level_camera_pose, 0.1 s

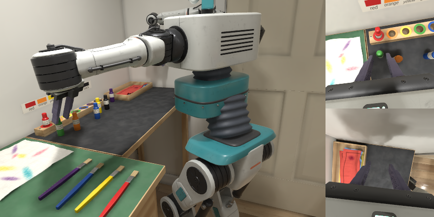R -42 220 1409, 5 98 20, 92 4 -40, 60. L -414 317 819, -41 90 18, 40 0 92, 43. Base. Camera 397, -2 34 94, 100 5 0
R490555602505598520592504460060 L397579455459590518540500592043 B500500500

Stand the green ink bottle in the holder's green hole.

R489555602 L394585456460590518540500592043
